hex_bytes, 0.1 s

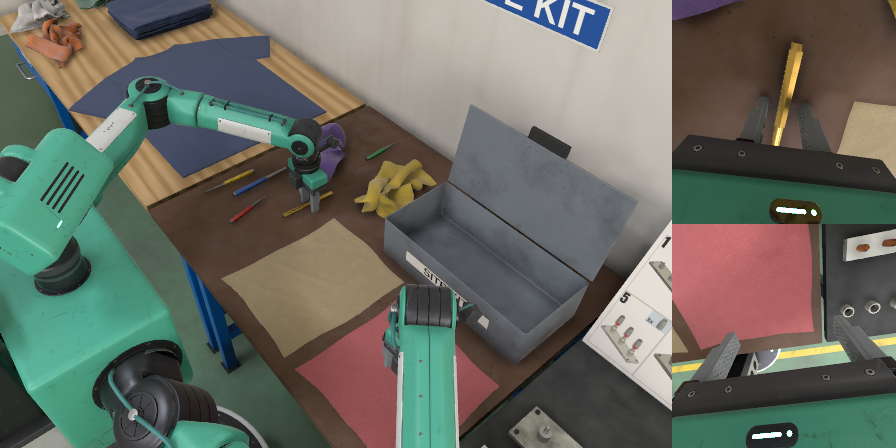R 113 857 463, 0 100 0, 62 0 -78, 110. L -87 1000 1059, 0 100 1, 58 1 -82, 36. Base. Camera 1012, -1 71 70, 100 2 0

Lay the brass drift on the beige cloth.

8008008008008008000008057FD7FE7EE7FA800C12800800800
